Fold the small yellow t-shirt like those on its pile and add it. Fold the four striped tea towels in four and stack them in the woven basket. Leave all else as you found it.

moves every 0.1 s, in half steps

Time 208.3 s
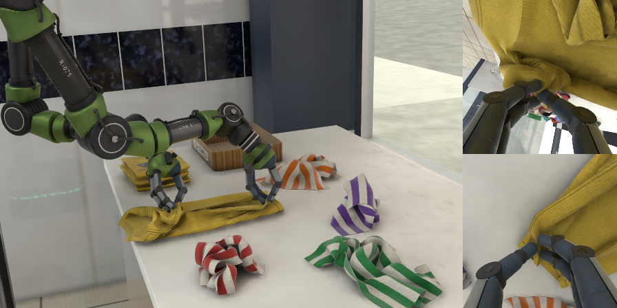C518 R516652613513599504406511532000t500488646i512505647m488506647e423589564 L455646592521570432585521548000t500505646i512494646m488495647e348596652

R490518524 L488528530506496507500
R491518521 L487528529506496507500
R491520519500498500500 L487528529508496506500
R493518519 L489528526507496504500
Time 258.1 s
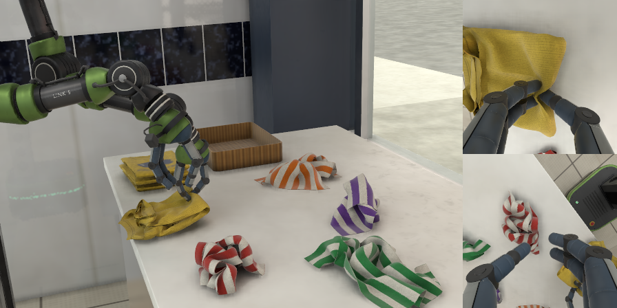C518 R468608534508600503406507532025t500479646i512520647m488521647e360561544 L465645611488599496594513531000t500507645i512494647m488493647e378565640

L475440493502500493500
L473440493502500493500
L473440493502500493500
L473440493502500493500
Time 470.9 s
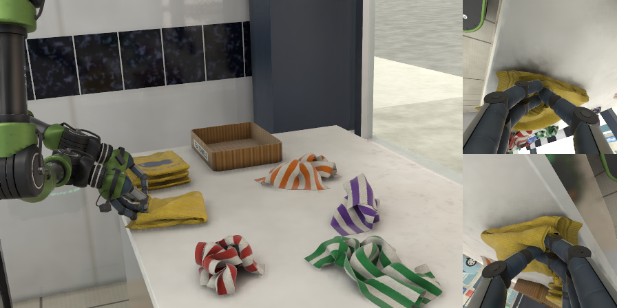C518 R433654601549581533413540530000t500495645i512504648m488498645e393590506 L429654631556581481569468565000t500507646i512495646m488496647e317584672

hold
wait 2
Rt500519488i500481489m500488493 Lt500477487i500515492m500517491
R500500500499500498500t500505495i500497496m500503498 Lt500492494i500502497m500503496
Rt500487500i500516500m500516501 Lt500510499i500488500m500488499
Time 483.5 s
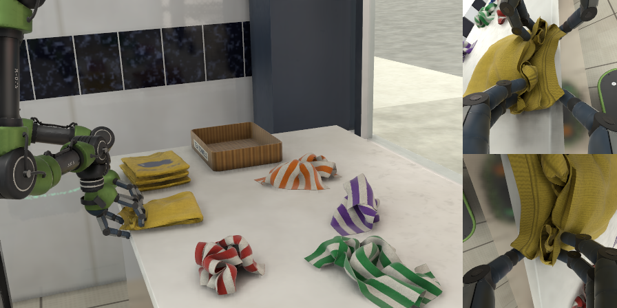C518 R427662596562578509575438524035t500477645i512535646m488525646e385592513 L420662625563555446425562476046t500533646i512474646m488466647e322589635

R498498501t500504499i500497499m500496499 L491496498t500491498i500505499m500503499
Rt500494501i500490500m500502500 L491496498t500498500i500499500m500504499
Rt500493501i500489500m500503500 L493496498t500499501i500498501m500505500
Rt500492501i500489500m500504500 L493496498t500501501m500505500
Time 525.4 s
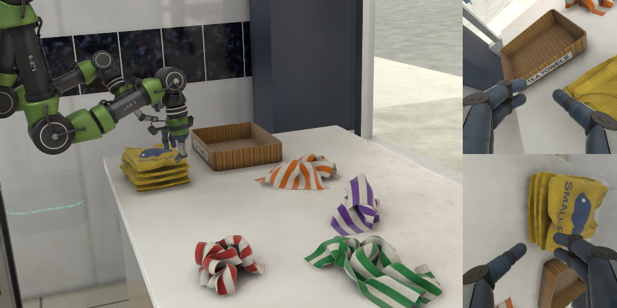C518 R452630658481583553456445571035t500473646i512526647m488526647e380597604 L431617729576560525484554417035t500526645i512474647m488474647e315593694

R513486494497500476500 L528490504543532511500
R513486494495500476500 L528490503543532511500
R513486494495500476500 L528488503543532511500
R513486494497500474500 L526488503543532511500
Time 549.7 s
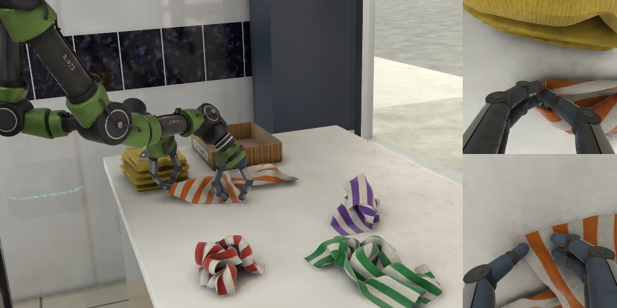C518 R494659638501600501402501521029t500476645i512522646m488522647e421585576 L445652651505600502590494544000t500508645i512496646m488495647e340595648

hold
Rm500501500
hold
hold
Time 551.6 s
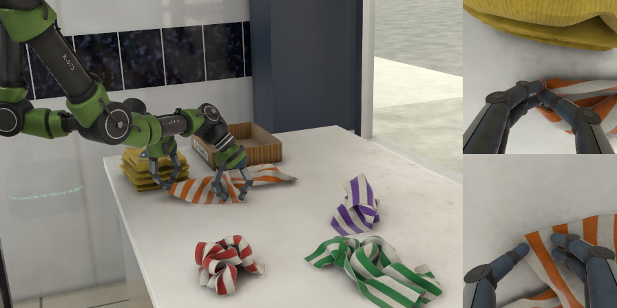C518 R494659638501600501402501521026t500478645i512522646m488522646e422585576 L445652651505600502590494544000t500508645i512496646m488495647e340595648

Ri500496500m500496500
Rt500505500i500496500m500496500
Rt500505500i500496500m500496500
Rm500496500
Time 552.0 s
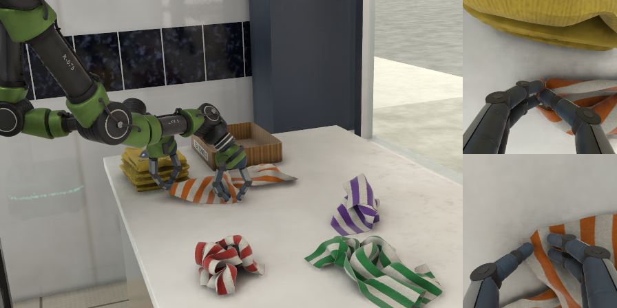C518 R494659638501600500402501521016t500484645i512517646m488517646e422585576 L445652651505600502590494544000t500508645i512496646m488495647e340595648

Rt500505500i500497501m500496501
Rt500505500i500497501m500496501
Rt500505500i500496501m500496500
Rt500505500i500496500m500495500
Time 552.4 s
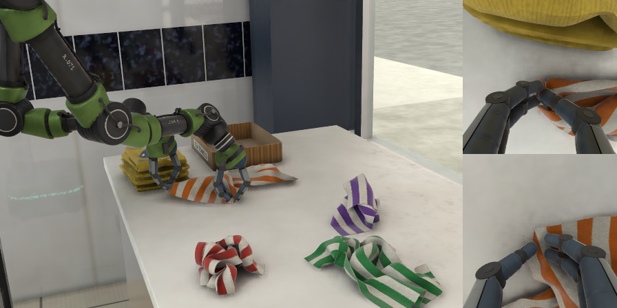C518 R494659638501600501402501521007t500489646i512513646m488512647e422585576 L445652651505600502590494544000t500508645i512496646m488495647e340595648

Rt500505500i500495500m500495500
Rt500505500i500496500m500495500
Rt500505500i500496501m500495500
Rt500506499i500495500m500494499
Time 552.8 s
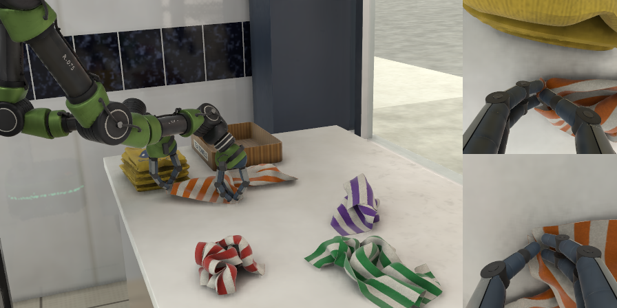C518 R494659638501600501402501521000t500493646i512510647m488508647e422585576 L445652651505600502590494544000t500508645i512496646m488495647e340595648

Rt500507499i500495500m500494500
Rt500502499i500494500m500494500
Ri500499500m500495500
Rt500510496i500494497m500494497
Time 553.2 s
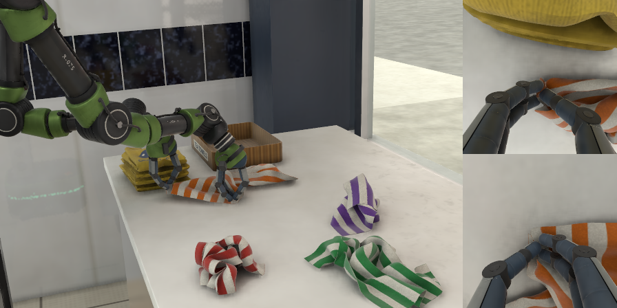C518 R494659638501600501402501521000t500493646i512507647m488503647e421585576 L445652651505600502590494544000t500508645i512496646m488495647e340595648

R499504496t500519490i500488493m500488493
Rt500526485i500482491m500482490
R498502499
R498502499t500522486
R498504499
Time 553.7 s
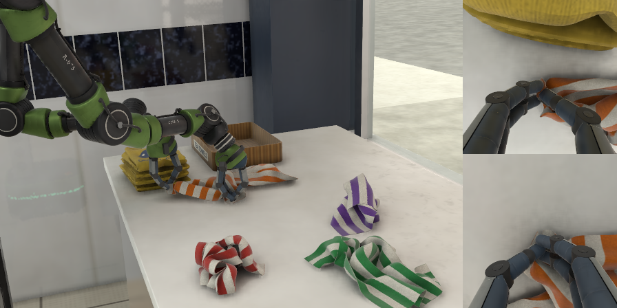C518 R494659638501600501402501521000t500499644i512503645m488502646e421585576 L445652651505600502590494544000t500508645i512496646m488495647e340595648

hold
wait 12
R496492493500502500500
R494484487499504498500
R493476483501506498500
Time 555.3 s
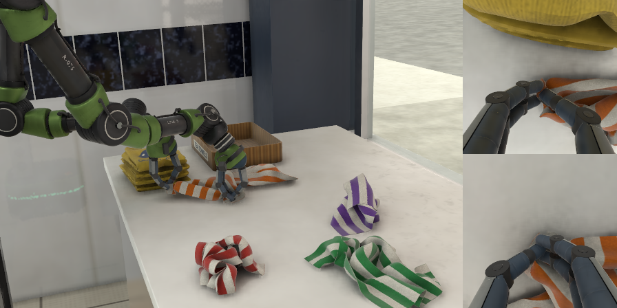C518 R493659637501600500402501522000t500500644i512503645m488502646e421585576 L445652651505600502590494544000t500508645i512496646m488495647e340595648

R495470481501508496500
R495466481501508496500
R495466481501508496500
R495466483501508498500
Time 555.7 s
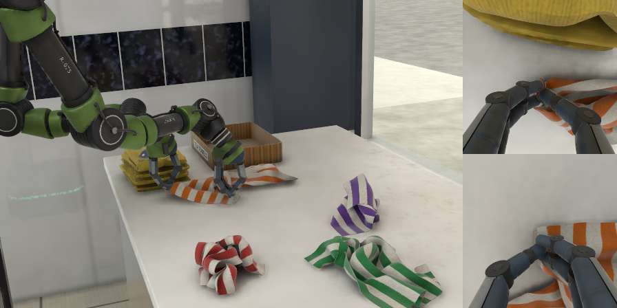C518 R493654634503600501403503526000t500500644i512503645m488502646e418587573 L445652651505600502590494544000t500508645i512496646m488495647e340595648

R495468483501508498500
R494478487m500484491
R495486491t500505497i500496498m500495497
Rt500501499i500499500m500498499
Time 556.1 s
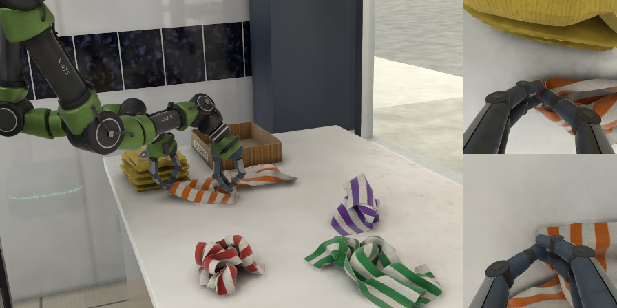C518 R492650632505600502404504529000t500499644i512503645m488502646e417589571 L445652651505600502590494544000t500508645i512496646m488495647e340595648

Rt500499499i500501500m500499499
R499498498t500498500i500502501m500501500
hold
Rm500499500
Rt500501499m500499500
Rt500500499m500499500
Rt500494501i500506501m500506501
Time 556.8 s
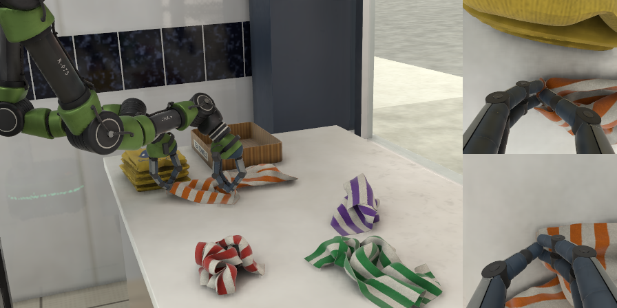C518 R492650632504600501404504529000t500496644i512505646m488503646e417589571 L445652651505600502590494544000t500508645i512496646m488495647e340595648

Rt500482501i500516501m500516501
Rt500475502i500521501m500521501
Rt500479500i500519500m500521500
Rt500488500
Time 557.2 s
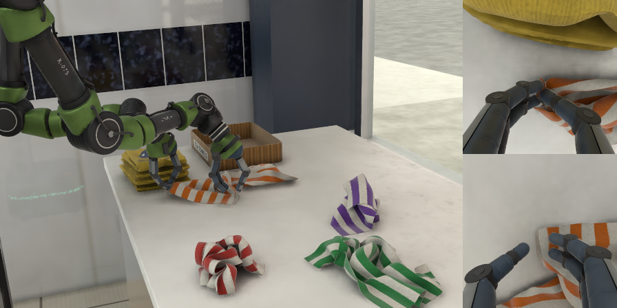C518 R492650632504600501404504529031t500474646i512523647m488521647e417589571 L445652651505600502590494544000t500508645i512496646m488495647e340595648

Rt500496500i500505500
hold
Rm500501500
Rt500501500
Rm500499500
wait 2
R500494492t500502500i500498500m500498500 L491478496501498498500
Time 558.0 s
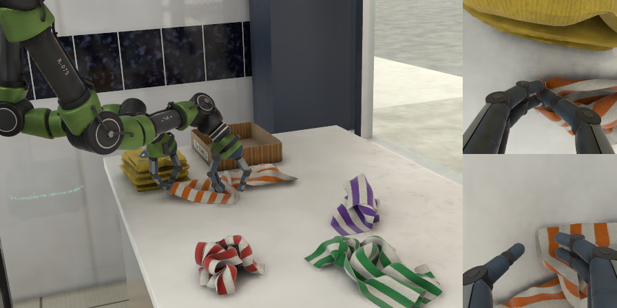C518 R492650632504600501404504529040t500471646i512528647m488528647e417589571 L445652651505600502590494544000t500508645i512496646m488495647e340595648

R501490483t500508498i500494499m500494499 L482458495501496496500
R504486476t500503499i500498499m500498499 L476442494500496494500
R503484472t500509498i500493499m500493499 L471436494500496494500
R504482472t500501500i500498500m500499500 L471434494500496494500
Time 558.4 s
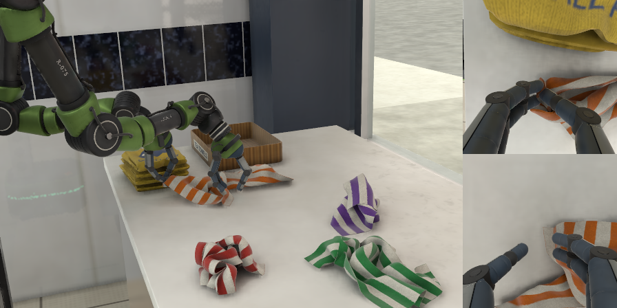C518 R493649629504600501404504529031t500476644i512524646m488524646e416589569 L442645651508600502589492546000t500508645i512496646m488495647e336594649

R504482472t500505499i500495499m500495499 L471434494503494495500
R505482474501500498500t500496502i500502501m500502501 L473434493503494495500
R504484472 L473434493503494495500
R503484472t500496501 L471434492500494494500
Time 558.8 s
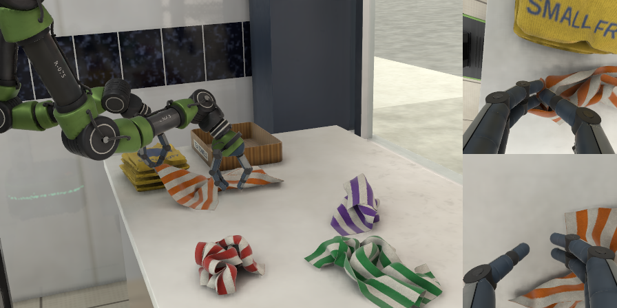C518 R494646625505600502404504529029t500476645i512523646m488523646e415591566 L438635650511599504587489548000t500508645i512496646m488495647e332593650

R503484472t500498500 L469434492500494494500
R499486475 L467436493500494494500
R497488476 L462438492502494493500
R495488476 L462438490502494493500
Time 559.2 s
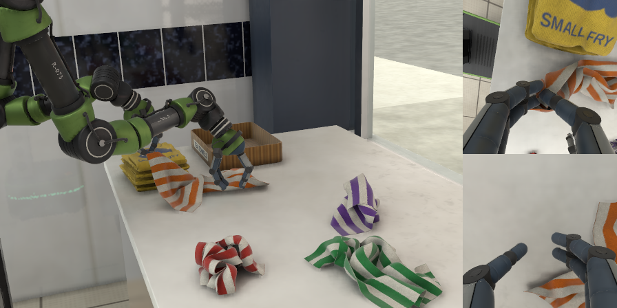C518 R494644622505600502404505529032t500474645i512524647m488524647e414592564 L434625649514599504585485551000t500508645i512496646m488495647e328591652

R495488476 L460440491502494493500
R495488476 L460440491502494491500
R496490478 L460444491
R497492482 L471458494500496494500
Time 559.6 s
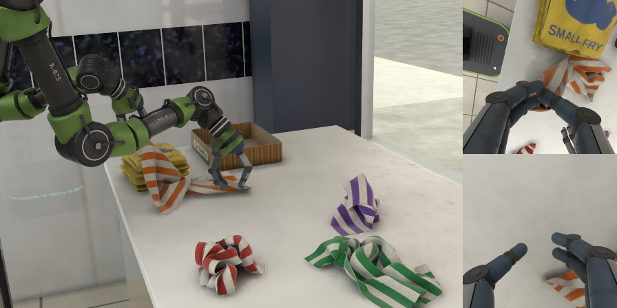C518 R493642618505600502404505529032t500474645i512524647m488524647e412592561 L428616648519598506583481553000t500508645i512496646m488495647e323589656

hold
hold
hold
L498498499
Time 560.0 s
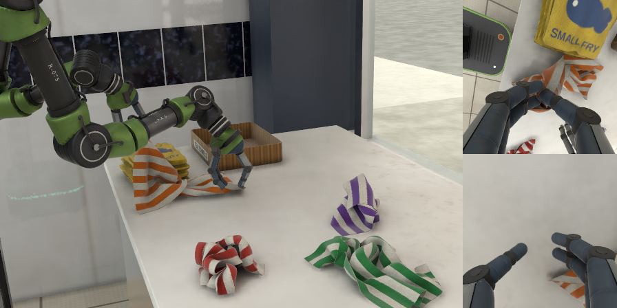C518 R493642617505600502404505529032t500474645i512524647m488524647e412593561 L426613647520598506582480554000t500508645i512496646m488495647e322589658

hold
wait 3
L497500497
hold
hold
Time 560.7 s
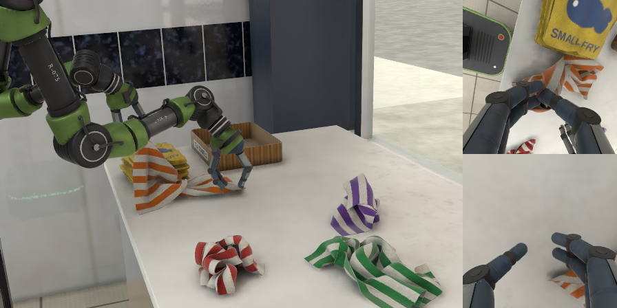C518 R493642617505600502404505529032t500474645i512524647m488524647e412593561 L426613647520598506582480554000t500508645i512496646m488495647e321588658

hold
R468500499498488501500 L497502503492498500500
R437504497498476501500 L496504507484496501500
R410506496498464501500 L494506510477492500500
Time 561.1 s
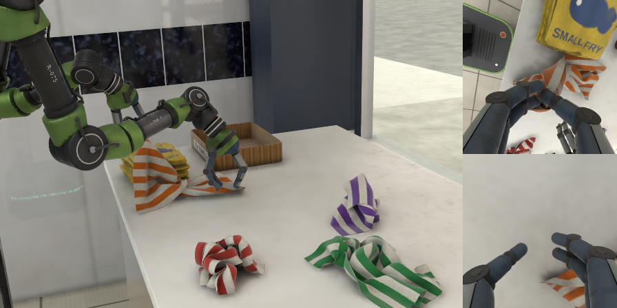C518 R488642617505600501403505522032t500474645i512524647m488524647e410593559 L425614648519598501581483556000t500507645i512496646m488495647e320588656

R400506493498460501500 L494506510473492501500
R396504494498458501500 L494508510473492501500
R398506493499458502500 L497508511473492499500
R399506495499458502500 L497510511473492499500
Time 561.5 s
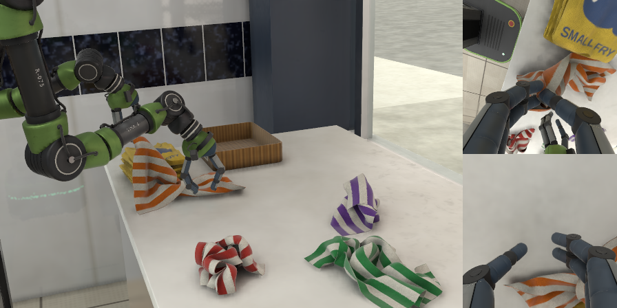C518 R473643616504600501400504500032t500474645i512524647m488524647e399596550 L425615649519597488579492561000t500507645i512496646m488495647e318588649

R399508495499458502500 L497510511473492499500
R398510500499458502500 L497508511473492501500
R401514503499458502500 L494508510473492501500
R404520513499458502500 L496506507476494503500
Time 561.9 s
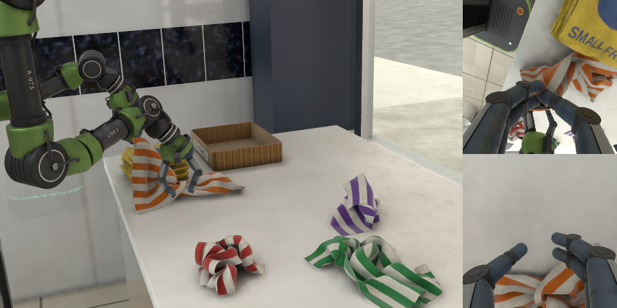C518 R457645617503600501403504477032t500474645i512524647m488524647e392597541 L424617651519595475576502565000t500507645i512496646m488495647e318588641

R408526522497458503500 L496506507480496502500
R410528528499456502500 L498504507482496501500
R411530531499456502500 L498504507482496501500
R411532531499456502500 L497504505482496501500
